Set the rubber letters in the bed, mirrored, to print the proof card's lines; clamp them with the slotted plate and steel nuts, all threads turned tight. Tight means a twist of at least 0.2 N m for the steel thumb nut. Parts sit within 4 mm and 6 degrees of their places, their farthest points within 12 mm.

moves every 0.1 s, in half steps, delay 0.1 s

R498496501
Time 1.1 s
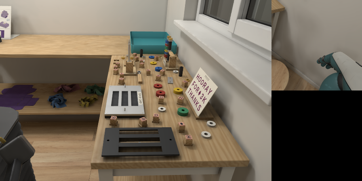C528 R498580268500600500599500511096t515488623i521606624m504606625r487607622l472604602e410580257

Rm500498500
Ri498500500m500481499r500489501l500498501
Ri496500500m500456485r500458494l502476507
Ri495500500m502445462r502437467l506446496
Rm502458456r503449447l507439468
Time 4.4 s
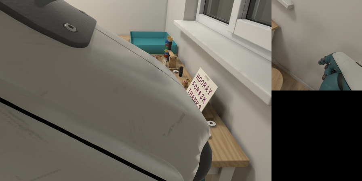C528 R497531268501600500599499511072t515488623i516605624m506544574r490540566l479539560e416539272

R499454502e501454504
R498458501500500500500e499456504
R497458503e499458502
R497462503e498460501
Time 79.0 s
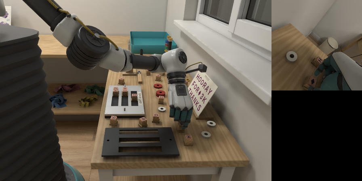C528 R544611398500600500514500401015t515526625i515568625m506543574r490540566l478539559e467543392

hold
hold
Rt500507500i500495500
hold
Ri500495500
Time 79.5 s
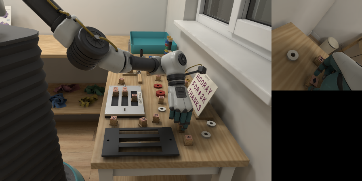C528 R544612398500600500514500401013t515527625i515568626m506543574r490540566l478539559e467543393

Rt500502499i500498499
Rt500507498i501493498m500501500r500500499
Rt501512496i502488496m500500497r500500497l501500497
Rt501516495i502485496
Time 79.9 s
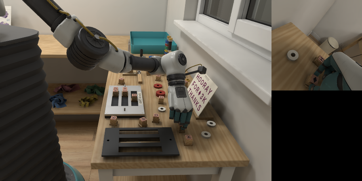C528 R544612398500600500514500401008t515531625i516564625m506543574r490540565l478539559e467543393

Rm500500497r500500497
Rt501514496m500500497r500500497l501500498
Rm500500497l500500498
R498486501m500500497r500500497l500500498
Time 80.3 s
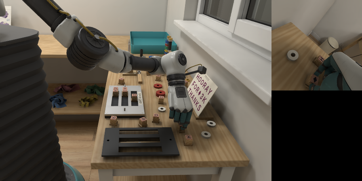C528 R544612398500600500514500401007t515532624i515564625m506543570r491540561l479539556e467543393

R498468499m500500497r500500497l500500498
R490450507502494499500
R473442521502480499500m500500497r499501498l500501498
R457442540502466501500
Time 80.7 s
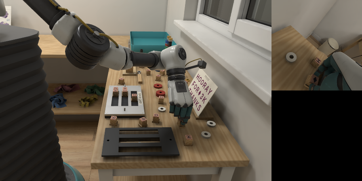C528 R543606400501600501517501401007t515532624i515564625m506543566r491540558l479540553e468540388

R437458559503452503500
R419476576505438504500m500501498r500501499l500501499
R408492588505428504500
R407496591505424504500
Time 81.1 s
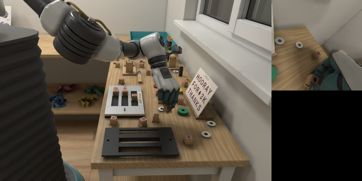C528 R529599412499600503551503414007t515532624i515564625m507544564r490541557l478541552e467531372

R409498592505424506500r500501499l500501499
R409498592505426506500
R410498593504426507500
R410498593504426507500
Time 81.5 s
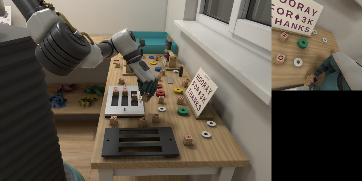C528 R510599430494600504588507452007t515532624i515564625m507545563r490542556l478542551e459536367

R417498586503432505500
R426500574501440504500
R446504555501456504500
R469508535501472502500
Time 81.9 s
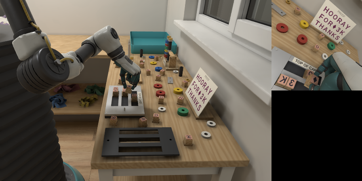C528 R494599446489599501599511496007t515532624i515564625m507545563r490542556l478542551e443552372

R487508517
R494502507500496500500
hold
hold
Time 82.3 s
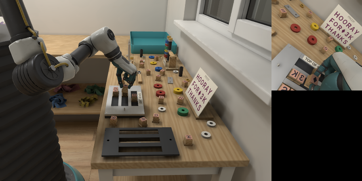C528 R491600449488599500599512504007t515532624i515564625m507545563r490542556l478542551e437556375

R499498502
hold
R496500499498504501500
R496506499498506501500
R496516499
R498524501498502499500
